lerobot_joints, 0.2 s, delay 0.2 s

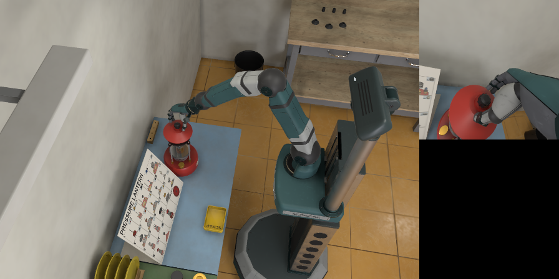R joints 18 25 112 4 19, 609 -155 322, 11 17 -98, 84 -55 0, 60, tips 15 9 125, 21 84 125, 5 84 125. Torso joints 785. Base. Camera 280 920 1763, 10 -57 -81, -99 -16 0
{"j1.pos": 18.3, "j2.pos": 25.3, "j3.pos": 112.2, "j4.pos": 4.0, "j5.pos": 18.8, "grip.pos": 63, "thumb_x.pos": 15.1, "thumb_y.pos": 8.7, "thumb_z.pos": 124.5, "index_x.pos": 20.6, "index_y.pos": 83.6, "index_z.pos": 125.4, "middle_x.pos": 4.5, "middle_y.pos": 84.1, "middle_z.pos": 125.2, "t1.pos": 785.1, "forward.pos": 0.0, "left.pos": 0.0, "turn_left.pos": 0.0}

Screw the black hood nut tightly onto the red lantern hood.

{"j1.pos": 17.1, "j2.pos": 25.9, "j3.pos": 109.7, "j4.pos": 7.4, "j5.pos": 2.5, "grip.pos": 41, "thumb_x.pos": 15.5, "thumb_y.pos": 20.5, "thumb_z.pos": 124.1, "index_x.pos": 21.1, "index_y.pos": 73.9, "index_z.pos": 125.1, "middle_x.pos": 4.5, "middle_y.pos": 75.9, "middle_z.pos": 124.8, "t1.pos": 785.1, "forward.pos": 0.1, "left.pos": 0.0, "turn_left.pos": 0.0}
